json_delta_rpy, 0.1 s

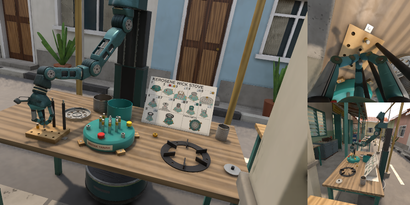R 604 -130 74, -13 -2 -99, -99 -2 13, 4, tips 0 -7 149, 10 6 151, -11 6 152. Base. Camera 1309 621 595, -89 -26 -36, -32 94 12

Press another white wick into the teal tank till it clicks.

{"arm": {"position": {"x": 4.3, "y": 18.9, "z": 8.7}, "rotation": {"roll": 0.0, "pitch": 0.0, "yaw": 2.2}, "grip": 0.37}}
